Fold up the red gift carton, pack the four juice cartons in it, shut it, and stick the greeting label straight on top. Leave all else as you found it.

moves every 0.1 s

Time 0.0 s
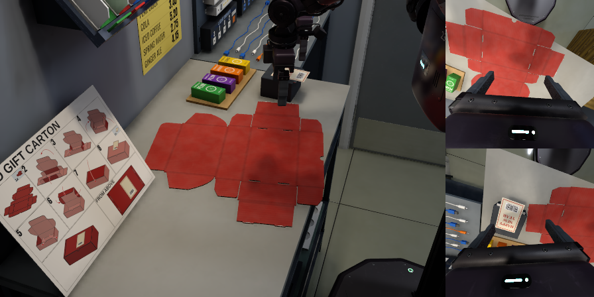C536 R561675622500600500502500400110e630585637 L536658529500600500502500400110e592559475

R502499499 L501499499
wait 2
R501500499499501501500
R501500499498502501500
R502501500498503501500
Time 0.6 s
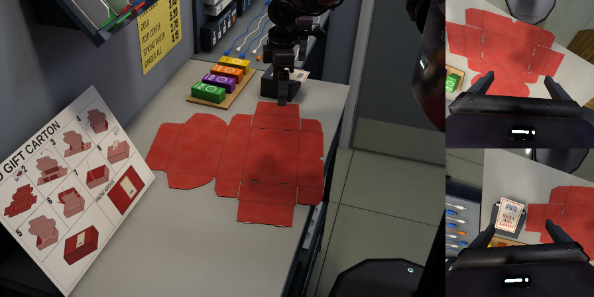C536 R560676622499600498500498400110e631586638 L536658529500600500502500400110e592559475

R502502500497504501500
R502503498496504501500e504511505
R501503497495504502500
R500504497495505502500e504514505
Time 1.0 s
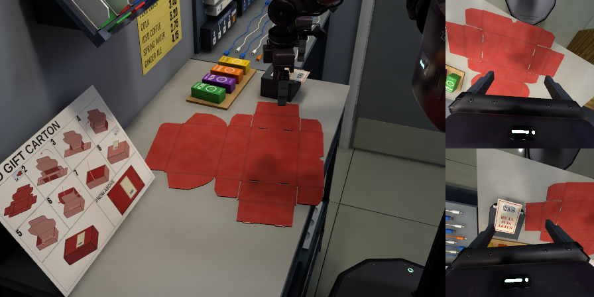C536 R560677622497600492494492400110e634589639 L536658529500600500502500400110e592559475

R500505495494505502500e504518506
R499506493493505502500e504520506
R498506491493504502500e502520505
R497507488492504501500e499521505
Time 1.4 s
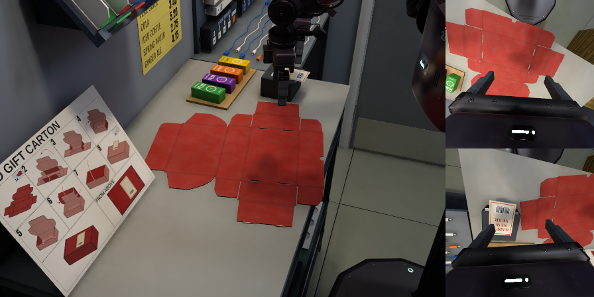C536 R559680619493598482487481403110e636597642 L536658529500600499502499400110e592559475

R495507485492504501500e497522505
R493508483491503502500e496524504
R491507480491502502500e494527504
R490506477491501501500e490525503
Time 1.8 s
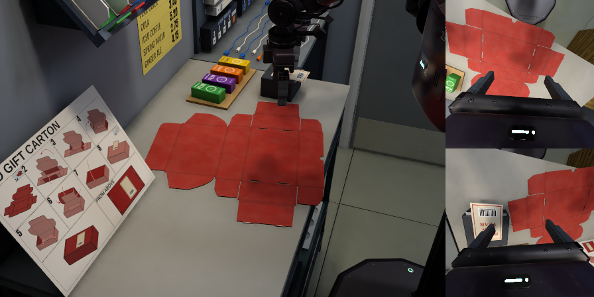C536 R556684612490595469483468407110e635606644 L536658529500600500502500400110e592559475

R488505474491501501500e487523503
R487504472492500501500
R485501469493498501500
R485501468493497500500
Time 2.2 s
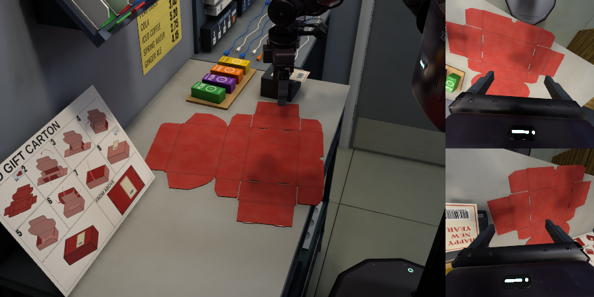C536 R549686600490590457484456412110e629615644 L536658529500600500502500400110e592559475

R484499468494496501500e476517497
R484496468496496501500e475509496
R485494468497495501500e474502495
R485492469498494501500e472501493
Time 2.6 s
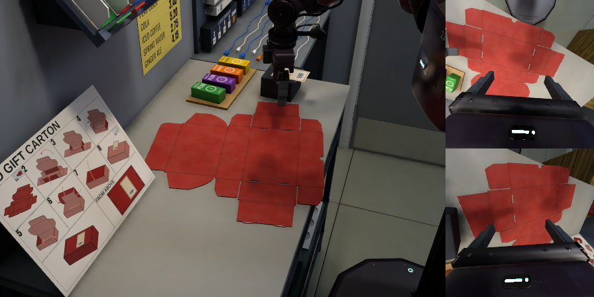C536 R542685586493586450490450414110e618620642 L536658529500600499502499400110e592559475

R486490472500494501500e470496493
R487490474502495500500e470492491
R486489477503495501500e471490490
R487488481504495502500e475486490
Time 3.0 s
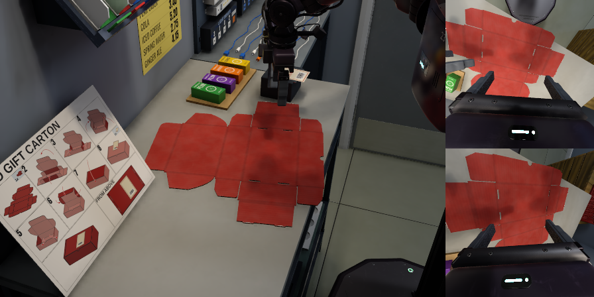C536 R535681574496587451499451413110e606617638 L536658529500600499502499400110e592559475

R487487486505495502500e476483487
R488485489507496502500e477481487
R488485493508497502500e480476487
R488484497508497503500e484474487
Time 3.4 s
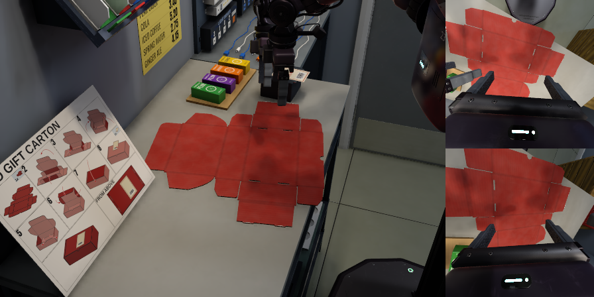C536 R529675570497592460505460408110e597608633 L536658529500600499502499400110e592559475

R488483500509498503500e487475488
R489483504509500503500e489475487
R489482507509500504500e492473487
R489481509510501504500e495472487
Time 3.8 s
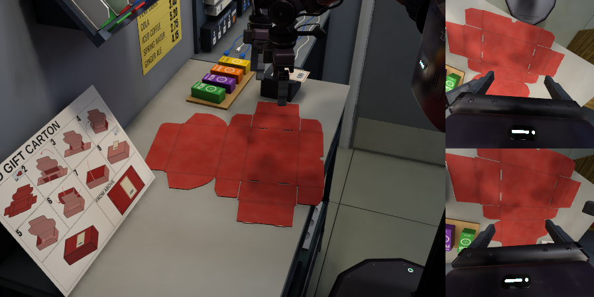C536 R523668572492596473509474404110e593596628 L536658529500600499502499400110e592559475

R490481510509502504500e496475487
R491480511509502504500e498477488
R492480512508502504500e499478488
R493482513507502503500e501480489
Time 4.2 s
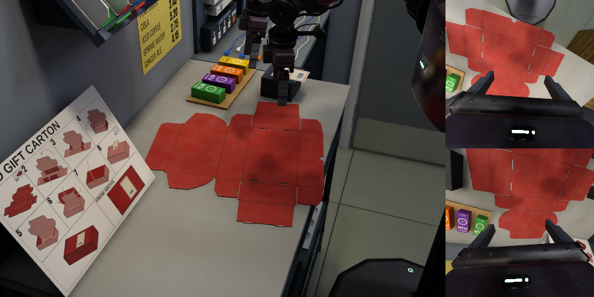C536 R519661577487598485507486401110e593585623 L536658529500600499502499400110e592559475

R494483513507502503500e501482490
R495484511506502503500e501485491
R497485509505502503500e501487492
R498487508504502502500e501490494
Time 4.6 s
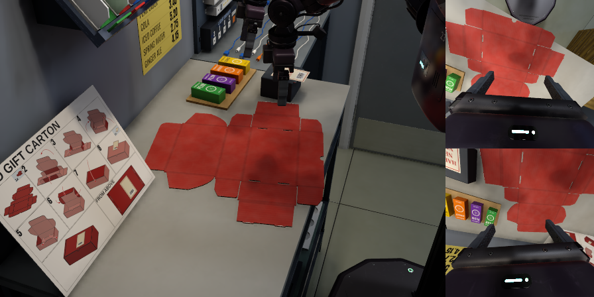C536 R516653583481598495504496400110e595578620 L536658529500600499502499400110e592559475

R498490506503502502500e500492494
R499493504503501502500
hold
R501498500
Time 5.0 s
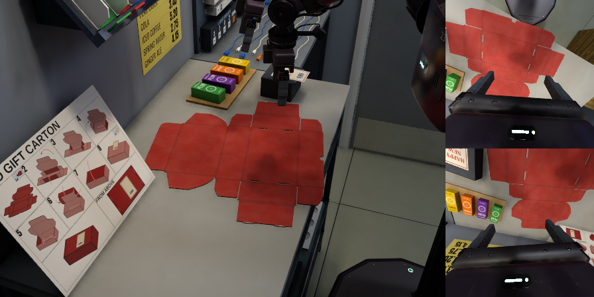C536 R515650585479598500502500400110e596576619 L536658529500600499502499400110e592559475

hold
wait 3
R502499498
R503498497
hold
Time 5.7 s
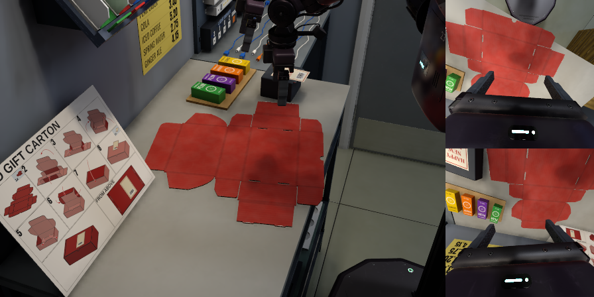C536 R515650585479598500502500400110e596576619 L536658529500600499502499400110e592559475

hold
hold
hold
Le492506497
Le487509493
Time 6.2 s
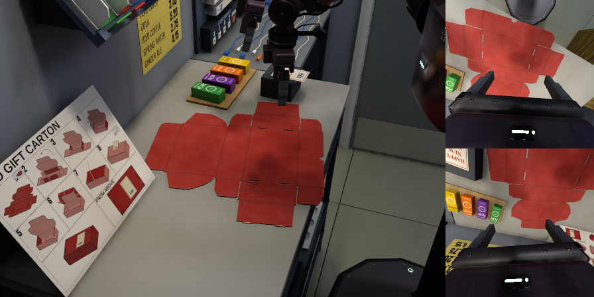C536 R515650585479598500502500400110e596576619 L536658529500600499502499400110e591559474

Le487509493
Le488509495
hold
hold
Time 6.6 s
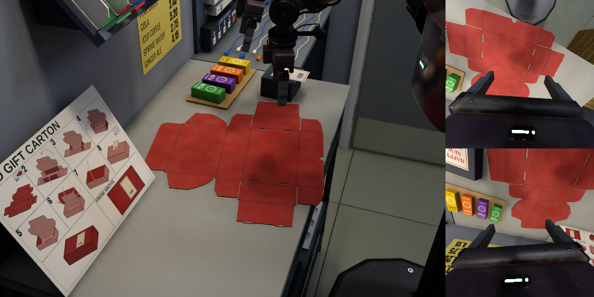C536 R515650585479598500502500400110e596576619 L536658529500600500502500400110e587562471

hold
B499499500
B493493504
B483483510
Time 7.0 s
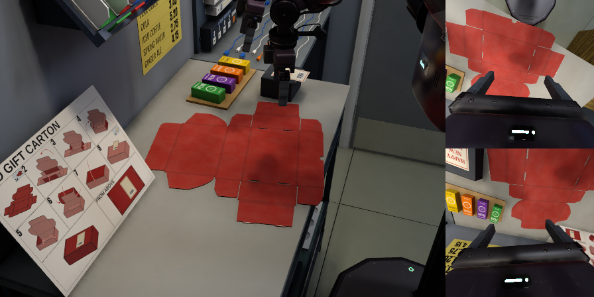C536 R515650585479598500503500400110e597576620 L537659529500600500503500400110e588562472

B474475515
B472474515
B478479511
B489490505
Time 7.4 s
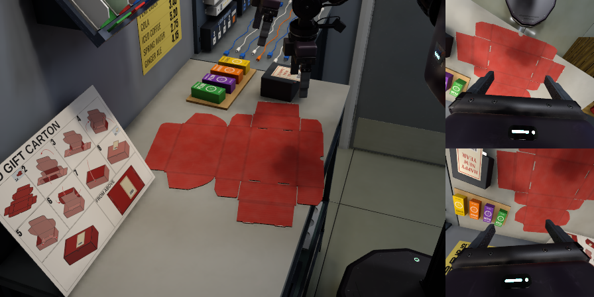C536 R526649593478598498507499400110e603576629 L550657538499600499507499400110e601562480

hold
hold
hold
hold
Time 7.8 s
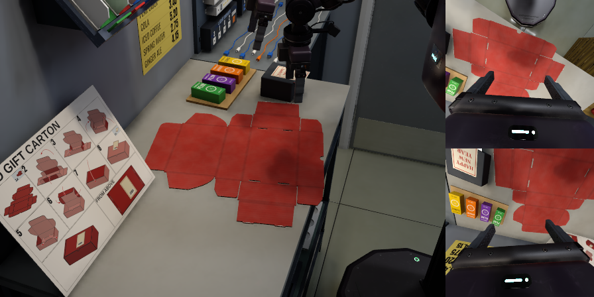C536 R522650589480598499507501400110e602575627 L545659534501600500507500400110e601562480

hold
hold
hold
hold
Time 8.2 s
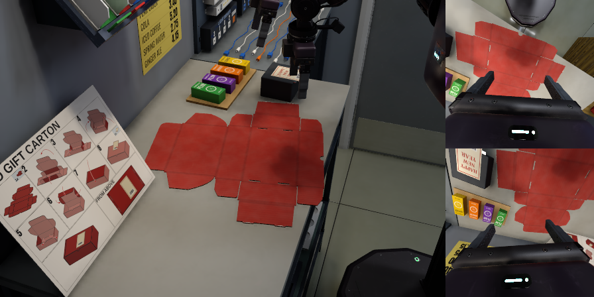C536 R524649591479598498507500400110e603576629 L548658536500600499507499400110e601562481

hold
R500506497500501500500 L495504490500479501500
R500513499 L492507484500458502500
R500516499500502500500 L490508482500452501500
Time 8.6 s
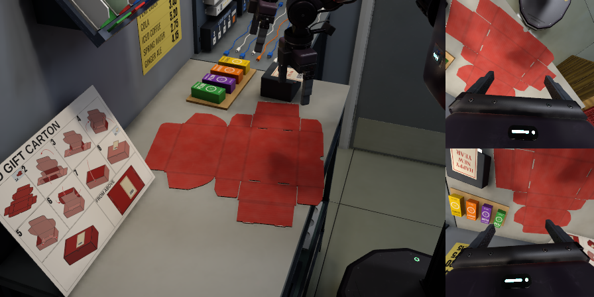C536 R523654590479598499506500400110e602577629 L544661531499600499546500411110e598564478

R499516498500502500500 L489508481499451501500
R498516497500502500500 L489509480499451501500
R498515498 L490509480499451502500
R499515497499501500500e491513501 L490508480498451501500
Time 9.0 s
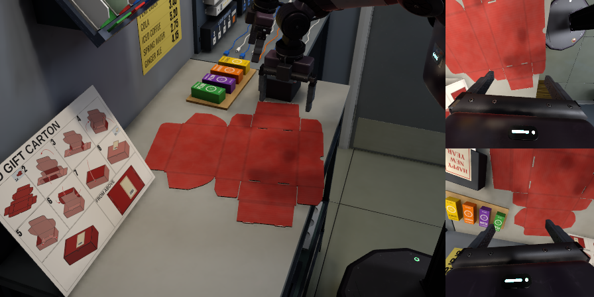C536 R522661589480598499503500400110e599580628 L539665523499600496595500468110e592570472

R499515497499502501500e492514502 L490508481498451501500
R499515499500502501500 L490509482498451501500
R499515498500502500500 L490509480498452500500
R499516497 L490508480499452500500
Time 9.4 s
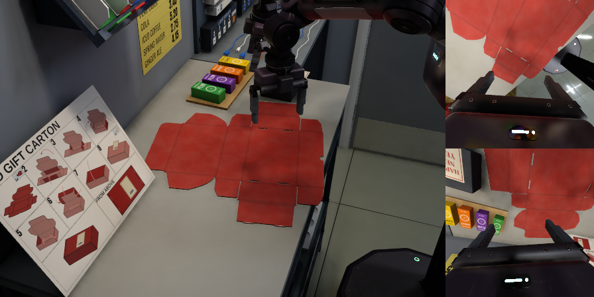C536 R521668589479598499500499400110e597584629 L534669515502600493591501542110e587578469

R498515497500501500500e490514499 L491509481499451500500
R498515497500502500500 L491509481498451499500e493515502
R498516498 L491509481498451498500e495511504
R499515498500502501500 L490508483499451499500e494513501
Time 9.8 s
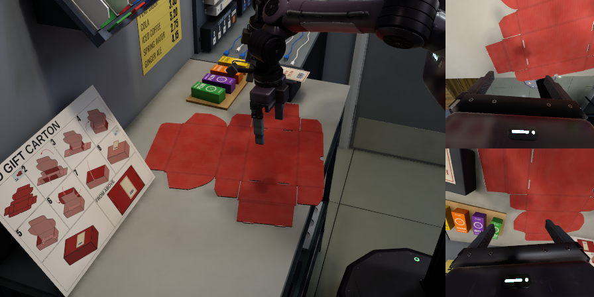C536 R519676588479598499498499400110e594589629 L529673507509600495537501593110e584584468

R499515498 L490509483499452499500e494514499
R499515497500501500500e492512497 L490512485500452498500e493517499
R499515497499502500500e491516498 L488514488500451499500
R498516498499502500500e492514497 L488516492500451499500e492522500
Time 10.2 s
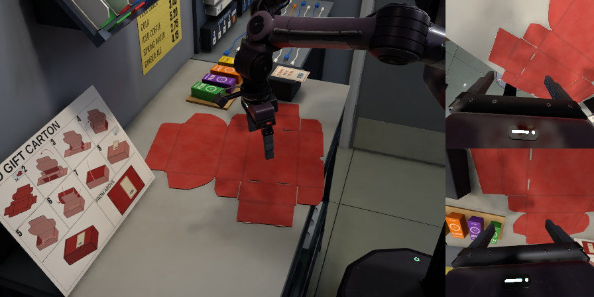C536 R518683587479598499495498400110e592594629 L523679501512599503463502593110e581591465

R498515498500502500500 L489517497500451498500e493523502
R499515498500502500500 L489518502501451498500e493526501
R499515498 L489519504501451499500e494526499
R499515498500501500500 L490519505501452499500e496522497
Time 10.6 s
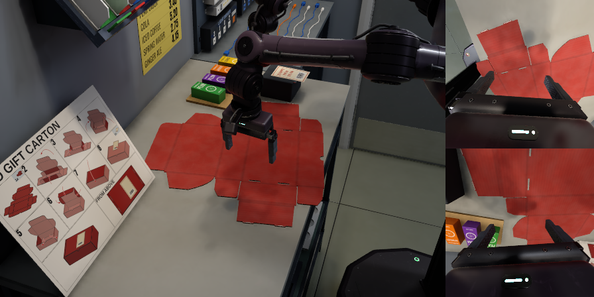C536 R517691587480598499493498400110e589597628 L517687502509599512409503542110e579601463

R498515498500502501500 L490519506501452500500e497520496
R499515497500502501500 L489519506501451500500
R499515497500502500500 L489519506502451500500
R498515498500502500500 L489518505502451500500
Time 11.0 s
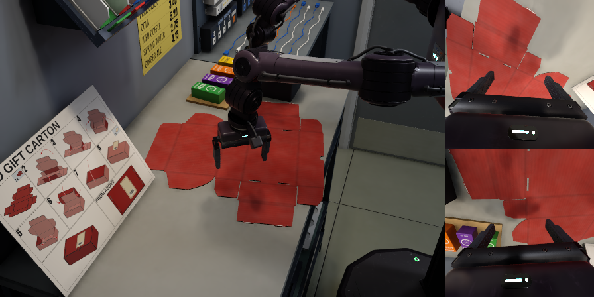C536 R515698586479598500489498401110e587601626 L511696506498599517405503469110e578610460

R498515498 L488518505502451500500
R498515498499502500500e494518497 L488519505502451501500
R499516498e494517496 L489519505502451502500
R499516498500502500500 L489518504501451502500
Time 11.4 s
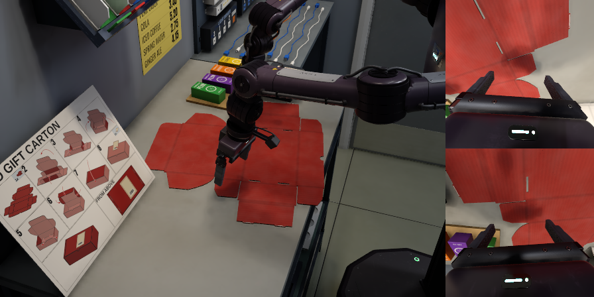C536 R514706586480598500487497401110e585606625 L505705508484598512453503412110e578620460

R499513497 L490517503501454501500
R500507498500501501500 L495510501501472501500
hold
L503499498500499500500
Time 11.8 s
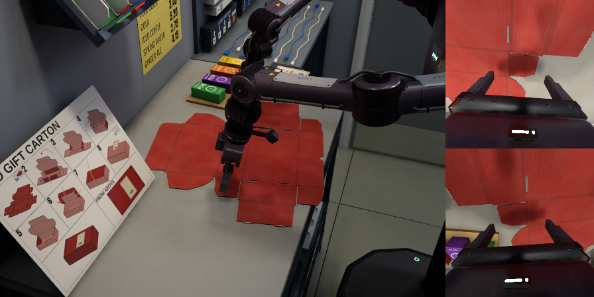C536 R513709585479598500486497401110e584608624 L502709509480598507486504401110e578625466

L503499498500500500500
R501499499
L502499499
hold
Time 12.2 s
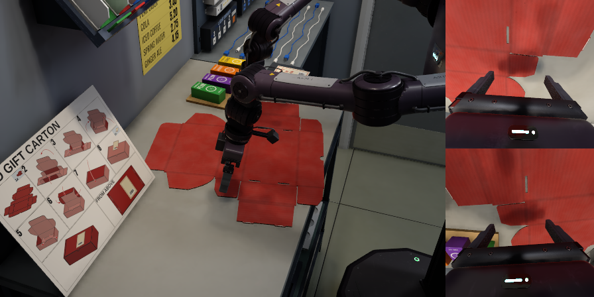C536 R513709585479598500486497401110e584608624 L502709509480598506486504401110e578625466

R501499500 L503498499
R501499501 L504498499
L504498498
hold
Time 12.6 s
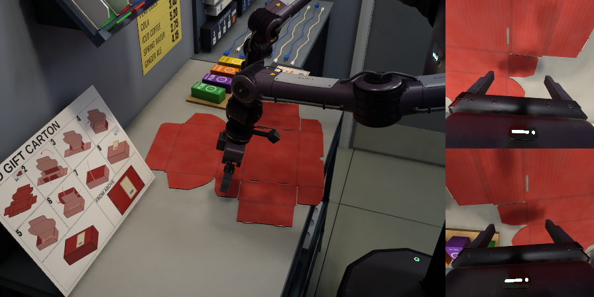C536 R513709585479598500486497401110e584608624 L503709509480598506486504401110e578624465

hold
R503514500 L503514502
R505527500 L504527504
R504522500 L503523504
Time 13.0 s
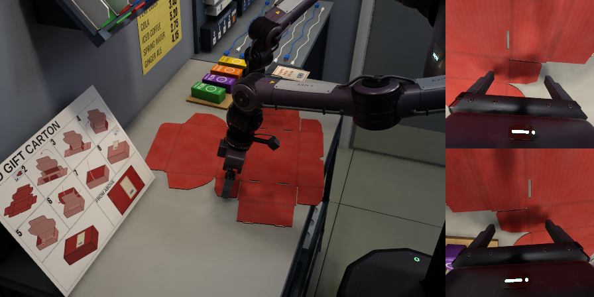C536 R514716586479598500486497401110e583612623 L503716510481598506486504401110e578628468

R501510499500500500500 L502511501
R501505498e497509497 L503506499
R502505497e497511497 L504505498
Re497508497 L504505499
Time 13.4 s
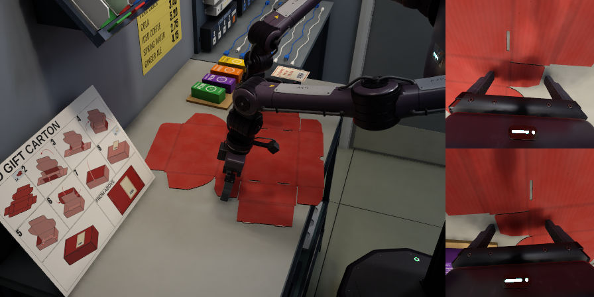C536 R514718586478598501486497401110e583615623 L503718511479598506485503401110e579630469

hold
hold
hold
R501502493 L504503504
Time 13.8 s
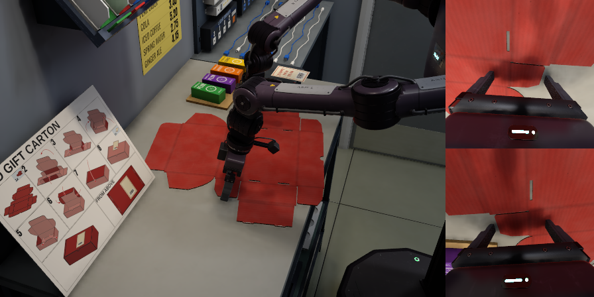C536 R514718586479598501486498401109e583615623 L503718511479598505485502401110e579630470

R501501489 L505502508
R501501490 L505502508
L504501504
R501499496498500500500 L504499503502500499500
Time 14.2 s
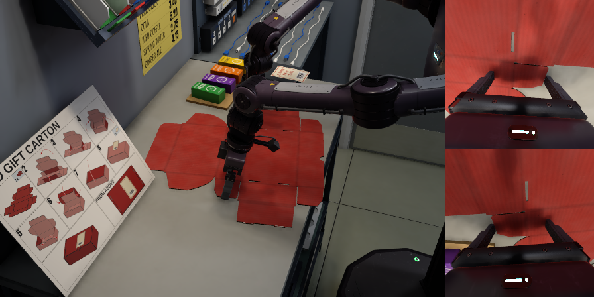C536 R514718583479598501485497401110e582615622 L503718512480598505486502401110e579630471

R501496496497500500500 L504497503504500499500
R501491496493500501500 L503492503508500499500
R501486496489499502500 L503487503512500499500
R501482496486499503500 L504482503515500498500
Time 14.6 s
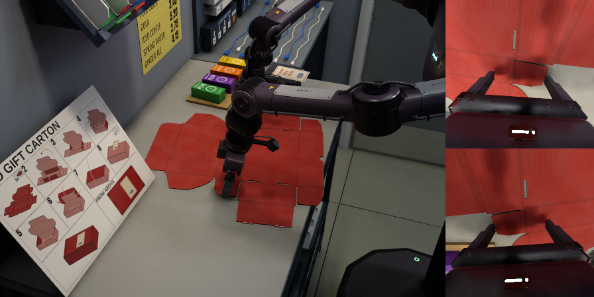C536 R514715584478597489486486402110e586615627 L503715512482597517486514402110e579629465

R501479495484500503500 L504480503516500498500
R501478495483500503500 L504479504517501498500
R500479495484500503500 L503480504517501498500
R500480494485500502500 L503481505515500498500
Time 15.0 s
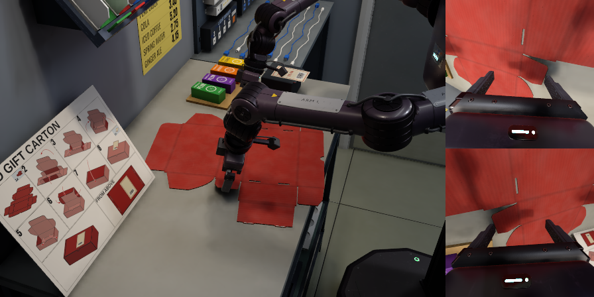C536 R514706583474591468486463408110e595615636 L504706513484591539487537408110e580630453

R500483495488499502500 L503484504512500498500
R501497501497499501500e501499500 L502497498503501499500
R503512508506500499500e491497494 L501512491495501501500
R502519507508500499500 L500519492493500501500
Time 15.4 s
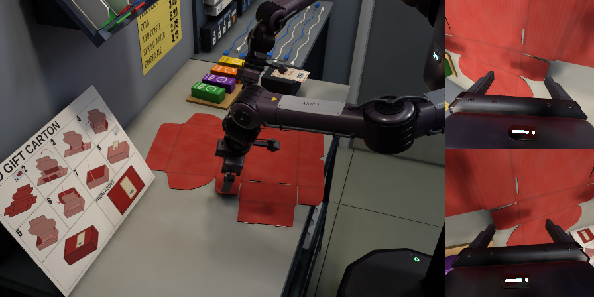C536 R514708585474591467487463408110e596615638 L503708511485591540486538408110e581630451

R501519501505500499500 L501520497495499501500
R501512494 L503512504497500501500
R500502489501500500500 L504502509
R500493488 L504493510
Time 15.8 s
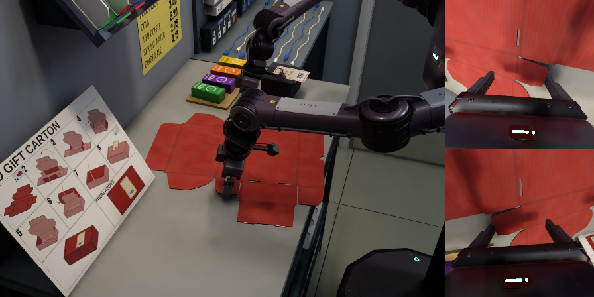C536 R514712584475593471486467407110e593616635 L503712512484592535487533406110e580632455

R499488485 L505489513
R499486482 L505487517
R499486482 L505486517
R499487486503500500500 L504487513498500500500
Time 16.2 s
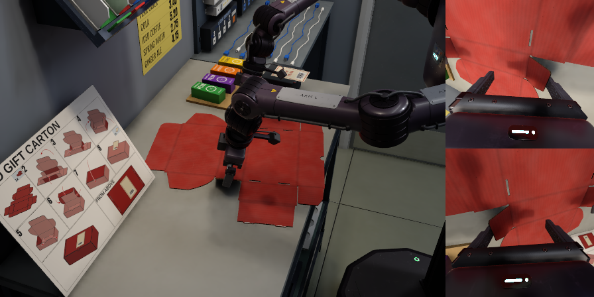C536 R513707578475593471486468406110e592615634 L504707518484592535486533407110e580630457

R499489488507500499460 L504489511493500501460
R500495492510500499460 L503495505490500502460
R502501498511500499460 L502502500490500502460e497491522
R501502500507500499500 L502502498494500501500
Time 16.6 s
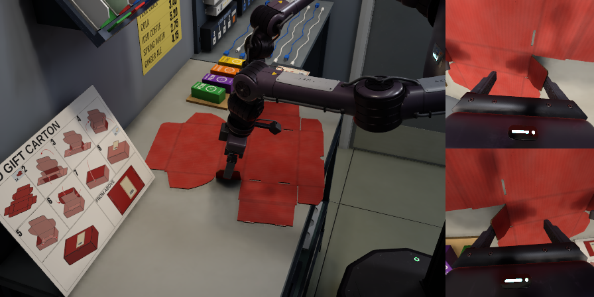C536 R513706576477596485486481403095e587612628 L505706520482596522486519403092e578626464

R501500500503500500460 L502500499498500500460
R502499499500500500460 L502499499499500500460
R502499497499500500462 L503499501501500500465
R500500489495500501500 L504500509505500499500
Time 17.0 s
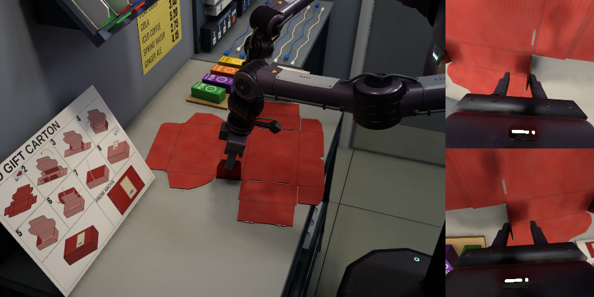C536 R513706575477596485486481403038e586612627 L505706521482596522486520403036e578625465

R498502479491500501500e497505496 L505503517509500499500
R498507478489500501500 L505508520511500499500
R498513480489500502500 L505513518512500498500
R499518485489500502500 L504518513511500498500
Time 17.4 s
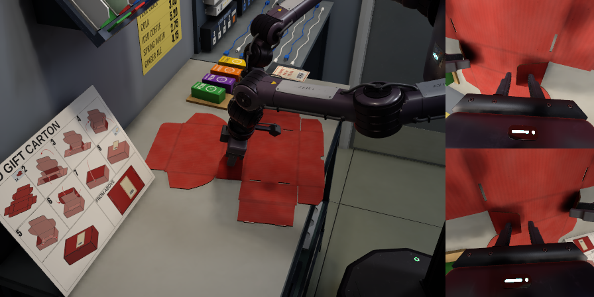C536 R511711566475592469487465407036e586616627 L506710530485591538487536408035e579630465

R500519490490500502500 L504519509510500499500
R501512496494500501500 L503512504506500500500
hold
hold
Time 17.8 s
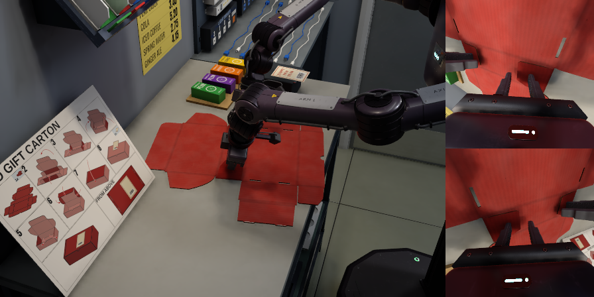C536 R511714565473589462487458410036e587620628 L506714531485589544487542410035e580634464

R502501499501500500500 L502501499
R502491503506500499500 L502491495495500500500
R503480509511500498500 L501480489489500501500
R504477517513500498500 L499477480486500502500
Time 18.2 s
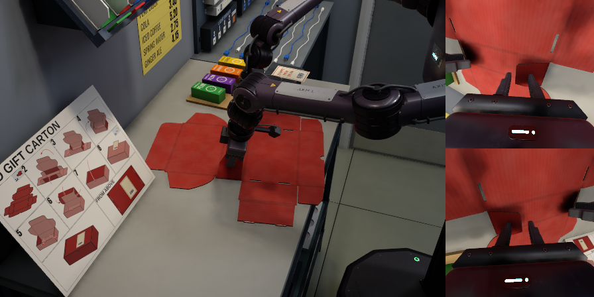C536 R511709568475593472487469406036e586617628 L506709528484593534486532406035e579631465

R506482523514500498500e495481494 L499481475486500502500
R506489521511500498500 L499489477490500502500
R503495515506500499500 L500496483494500501500
R502499508503500500500 L501500490
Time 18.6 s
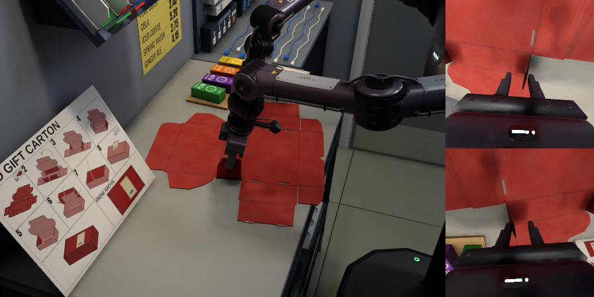C536 R513705576477596485486482403036e586611627 L505706520483596521486519403035e578626464

hold
hold
R501499499
hold
R501499500 L502499498
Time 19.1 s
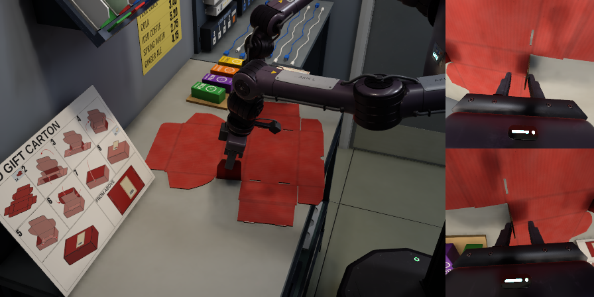C536 R513705576477596486486482403036e586611627 L505706520483596521486518403035e578625464

R502500504498500500500 L501499494502500500500
R503500508497500500500 L501500490503500500500
R503500506 L502500492502500500500
hold
